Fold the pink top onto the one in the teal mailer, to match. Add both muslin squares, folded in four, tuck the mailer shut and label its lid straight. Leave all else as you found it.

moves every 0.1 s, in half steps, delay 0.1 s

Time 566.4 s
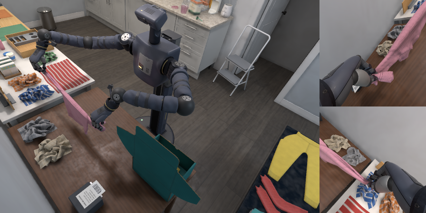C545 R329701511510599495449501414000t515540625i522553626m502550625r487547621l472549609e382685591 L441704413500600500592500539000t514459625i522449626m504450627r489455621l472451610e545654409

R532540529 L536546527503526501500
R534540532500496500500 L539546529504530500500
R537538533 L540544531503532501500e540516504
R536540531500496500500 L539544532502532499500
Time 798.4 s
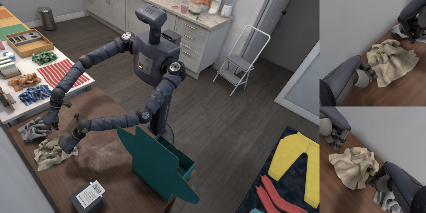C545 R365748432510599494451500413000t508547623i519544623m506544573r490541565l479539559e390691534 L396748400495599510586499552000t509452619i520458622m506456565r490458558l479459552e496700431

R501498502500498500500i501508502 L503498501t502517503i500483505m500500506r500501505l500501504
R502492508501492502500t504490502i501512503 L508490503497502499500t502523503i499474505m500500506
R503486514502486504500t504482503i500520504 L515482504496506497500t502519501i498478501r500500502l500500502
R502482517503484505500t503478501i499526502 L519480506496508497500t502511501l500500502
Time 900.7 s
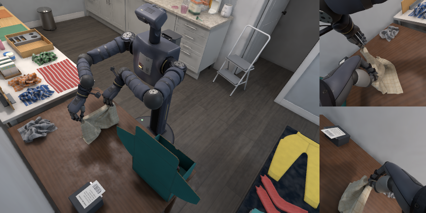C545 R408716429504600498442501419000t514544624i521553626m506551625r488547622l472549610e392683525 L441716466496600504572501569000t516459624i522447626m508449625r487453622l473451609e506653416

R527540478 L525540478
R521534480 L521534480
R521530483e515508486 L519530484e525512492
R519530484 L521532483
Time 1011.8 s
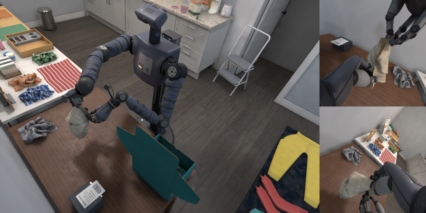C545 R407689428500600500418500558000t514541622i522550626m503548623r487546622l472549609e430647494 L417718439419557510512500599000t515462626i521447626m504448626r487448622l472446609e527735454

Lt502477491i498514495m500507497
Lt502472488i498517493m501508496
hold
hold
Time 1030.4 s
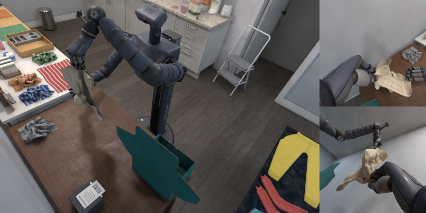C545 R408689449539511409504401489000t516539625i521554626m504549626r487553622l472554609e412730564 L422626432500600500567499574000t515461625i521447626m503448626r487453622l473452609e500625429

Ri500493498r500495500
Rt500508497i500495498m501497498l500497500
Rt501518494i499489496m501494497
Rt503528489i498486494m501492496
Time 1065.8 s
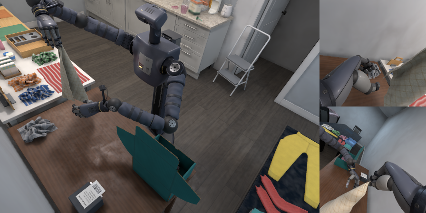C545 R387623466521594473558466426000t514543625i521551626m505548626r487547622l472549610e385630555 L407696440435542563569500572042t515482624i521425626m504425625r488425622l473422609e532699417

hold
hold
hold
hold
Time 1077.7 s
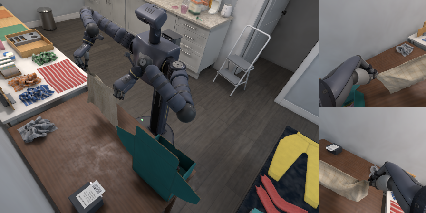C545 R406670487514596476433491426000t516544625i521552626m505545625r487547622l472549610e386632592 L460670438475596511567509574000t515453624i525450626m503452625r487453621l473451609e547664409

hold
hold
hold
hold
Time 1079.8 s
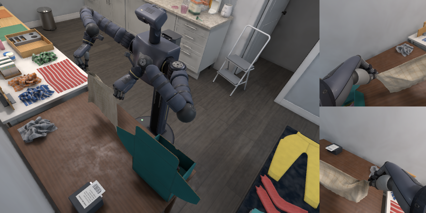C545 R406670487514596476433491426000t516544625i521552626m505545625r487547622l472549610e386632592 L460670438475596511567509574000t515453624i525450626m503452625r487453621l473451609e547664409

R499502503 L502500499
R497502504 L505502497
R496502504 L505502497
R496502504 L505502497502500499500
R496504504 L504504496
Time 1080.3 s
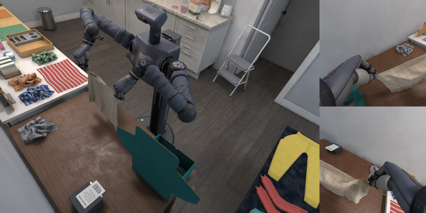C545 R405670487514596476433491426000t516544625i521552626m505545625r487547622l472549610e386633593 L461670437475596511567509574000t515453624i525450626m503452625r487453621l473451609e548664409

R494504505 L504504496
R494502505 L506502495
R494502505501498502500 L506500495
Re503496505 L504500496
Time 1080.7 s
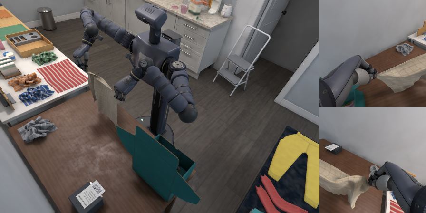C545 R404671488514596476433491426000t516544625i521552626m505545625r487547622l472549610e386634594 L461671437475596512567508574000t515452624i525450626m503452625r487453621l473451609e550665409

hold
hold
R496500502
hold
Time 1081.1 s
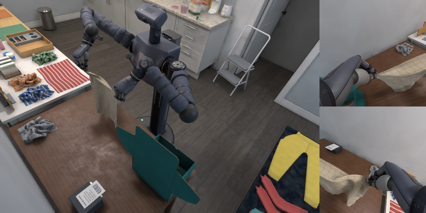C545 R404671488514596476434491426000t516544625i521552626m505546625r487547622l472549610e386633595 L462671437475596512567508574000t515452624i525450626m503452625r487453621l473451609e550665409

hold
R498500501
R499500498 L502498499
R501500497503502501500 L500498500497498499500
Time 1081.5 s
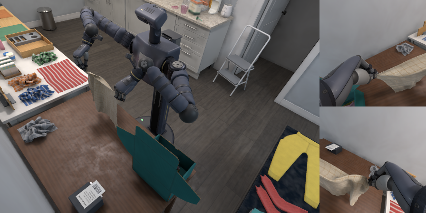C545 R404671488514596476434491426000t516544625i521552626m505545625r487547622l472549610e386633594 L462671437475596512567508574000t515452624i525450626m503452625r487453621l473451609e550665409

R501500497 L498500501
hold
hold
R499498503500500500500
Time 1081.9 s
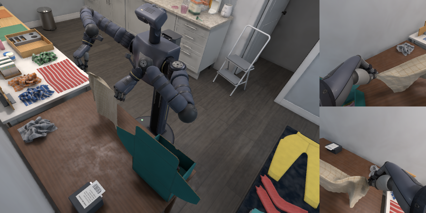C545 R405671488514596477433492426000t516544625i521552626m505545625r487547622l472549610e386632593 L461671437475596511567509574000t515452624i525450626m503452625r487453621l473451609e549664409

hold
R497500499 L499498498
R486500489497490508500 L487498488
R470500477494478514500 L472500476
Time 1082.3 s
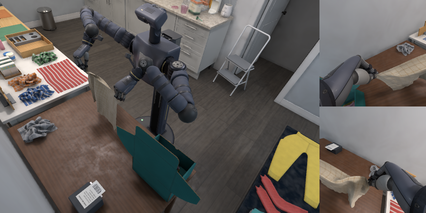C545 R405671487513596477434491426000t516544625i521552626m505545625r487547622l472549610e386633593 L461671437475596511567509574000t515452624i525450626m503452625r487453621l473451609e548665409

R462500470491474518500 L460500469
R458500470490472521500 L456500466
R461500471490470521500 L459500467
R462500470490470521500 L461500468
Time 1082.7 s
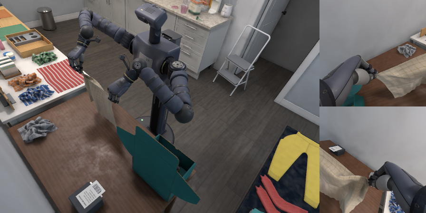C545 R396671481505596473452478415000t515544625i521552626m505546625r487547622l472549610e384637593 L452671430476596511567508574000t515452624i525450626m503452625r487453621l473451609e542666408

R460498469490472521500e496510496 L461498466497500499500
R460498469492470520500e496506493 L461498466
R460500469492470520500 L459498467
R460500469489470519500 L459500467
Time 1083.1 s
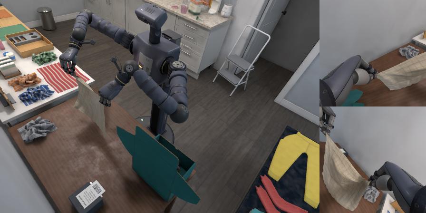C545 R389671475499595468472469409000t515544625i521552626m505546625r487547622l472549610e383639592 L445671425476597510567509574000t515452624i525450626m503452625r487453621l473451609e538666408

R461500471487472513500 L461498468498498501500
R461500472484474504500 L464498469496498502500
R460502473484474499500 L466500468495500503500e485494501
R458502474484474499500 L464500469494500501500
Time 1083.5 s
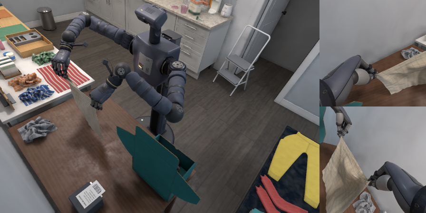C545 R381671468499591459494459409000t515544625i521552626m505546626r487547622l472549610e381643589 L436671418476597510566509574000t515452624i525450626m503452625r487453621l473451609e532666409

R460502473483476497500 L464500469
R459500472483476497500 L465500471495500503500
R459502472483474497500 L467500470
R461502472483474497500 L467500470495500503500
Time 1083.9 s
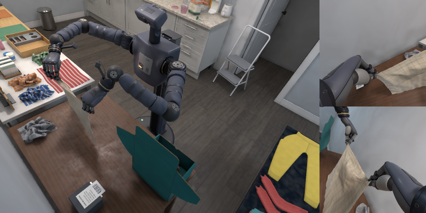C545 R372671461510585449512448416000t515543625i521552626m505547626r487547622l472549610e378656581 L427671410475597506566513574000t515452624i525450626m503452625r487453621l473451609e526665410

R461502472483474497500 L467500470
R461500472484476499500 L467500470496498502500
R461500471484476499500 L465500471495498503500
R463502472486476498500e505532417 L466500472495500503500
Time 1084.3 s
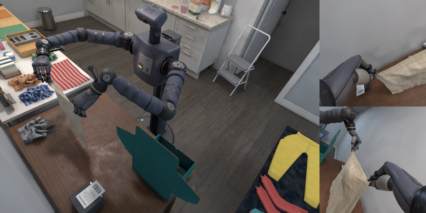C545 R364671455522578442526438426000t515543625i521552626m505547626r487547622l472549610e377665567 L420671404474596503566516574000t515452624i525450626m503452625r487453621l473451609e520665411

R475504481490484498500e506526436 L478500480
R490502494496494500500e502510472
hold
hold
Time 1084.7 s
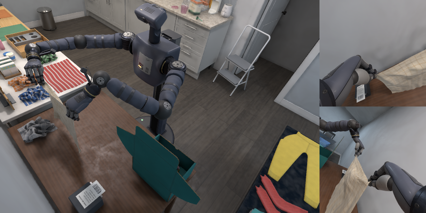C545 R360672451529574440532433433000t515543625i521551626m505547626r487547622l472549610e377668559 L416672400473596502566517573000t515452624i525450626m503452625r487453621l473451609e518665411

hold
hold
R499502498
L499500498
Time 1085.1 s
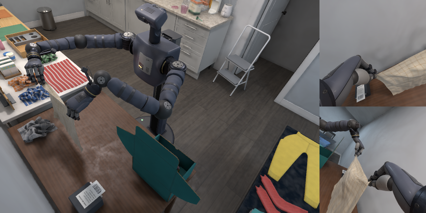C545 R360671451529574440532433433000t515543625i521551626m505547626r487547622l472549610e377668559 L416671400473596501566518573000t515452624i525450626m503452625r487453621l473451609e518665411

hold
hold
R500500500
hold
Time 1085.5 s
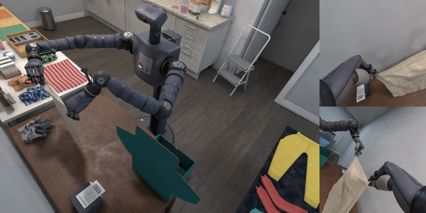C545 R360671451529574440532433433000t515543625i521551626m505547626r487547622l472549610e377668559 L416671400473596501566518573000t515452624i525450626m503452625r487453621l473451609e518665411

hold
R504516503 L504516503
R506532504e501532502 L505534506501500497500
R505542506500498500500e504542503 L505542506503500496500
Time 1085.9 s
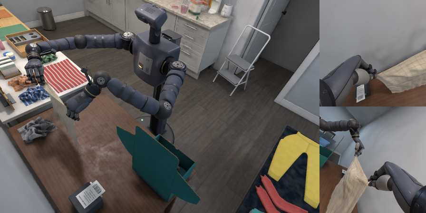C545 R360674451529574440532433433000t515543625i521551626m505547626r487547622l472549610e378671560 L416674400473596502566517573000t515452624i525450626m503452625r487453621l473451609e519667411

R504542504e505536506 L504542504
R504540504e503528505 L504542504503500496500
R508538507 L508540507
R515530517 L515530517
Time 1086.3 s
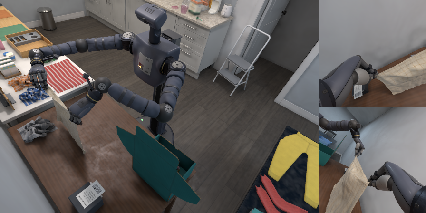C545 R361683452529574440533433433000t515543625i521551626m505547626r487547622l472549610e378678561 L417683402475597503566514574000t515452624i525450626m503452625r487453621l473451609e521671411

R522520525500502500500 L522520525504500498500
R526516529 L525514528e521502496
R526516529499502498500 L525516528503500496500
R525516528499502498500 L525518528503500496500
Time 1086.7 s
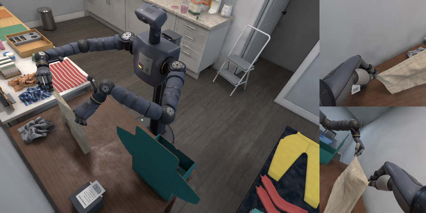C545 R366688458529574440532433433000t515543625i521551626m505547626r487547622l472549610e379681571 L422687407476597505566513574000t515452624i525450626m503452625r487453621l473451609e525673410

R525516528500502500500 L525518528503500496500
R525516528 L525516528503500496500
R525518528500502500500 L525516528
R525520528 L524518526504500498500
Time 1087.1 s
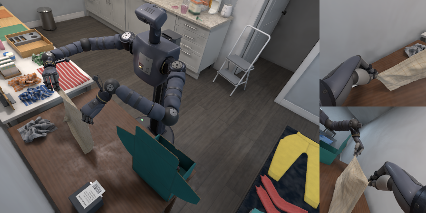C545 R371691463528574439531433432000t515543625i521551626m505547626r487547622l472549610e379683578 L427691412478597506567510574000t515452624i525450626m503452625r487453621l473451609e528674410

R522522527502502499500e505500536 L522522525503500496500
R521522523e505494536 L521522523503500496500
R521522523501500502500e507502532 L521522523503500496500
R522522525501500502500e509506531 L521522523505500497500
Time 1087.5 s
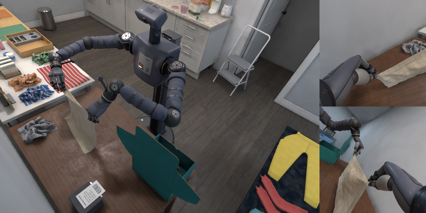C545 R376695468527575439529433431000t515543625i521551626m505547626r487547622l472549610e381683586 L432695418480598508567507574000t515452624i525450626m503452625r487453621l473451609e532677410

R522522525503502501500e508502529 L522522525
R523522524e508500529 L523524524503500496500
R522522525e509498531 L522524522503500496500
R522524525502502499500 L521522523503500496500
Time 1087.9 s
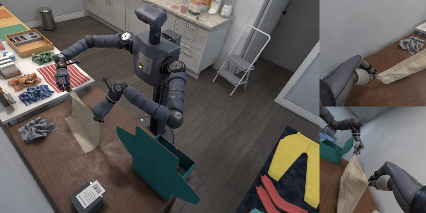C545 R381700474526576440530434430000t515543625i521551626m505547626r487547622l472549610e383684593 L436700423482598511567504574000t515452624i525450626m503452625r487453621l473451609e535679410

R522524525 L521522523503500496500
R522522525501500502500 L522522525503500496500
R521522523501500502500 L521522523504500498500
R520522521503502501500 L520524521504500498500
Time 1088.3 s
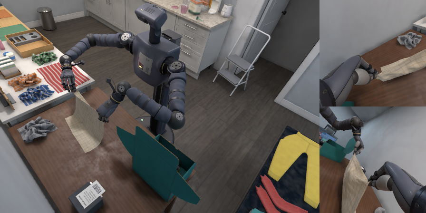C545 R386706480525576440529435430000t515543625i521551626m505547626r487547622l472549610e385683601 L442706429484598513567501575000t515452624i525450626m503452625r487453621l473451609e539682411

R520524521 L519524520504500496500
R520524521 L519524520504502496500
R520524521500502500500 L519526520504500496500
R517524521 L519526520504500496500e510504502
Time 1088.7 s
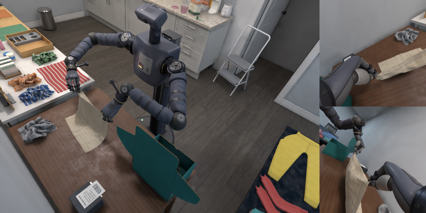C545 R390711484524577441528436429000t515543625i521552626m505547626r487547622l472549610e388683606 L446711433486598516567497574000t515452624i525450626m503452625r487453621l473451609e541684411

R519526520503500501500 L519524520504500496500e512504501
R519526520e512506519 L517524521503500496500e509504500
R520526521503502501500e515510521 L517526521503500496500e508510503
R518524522e515510521 L519524520504500496500
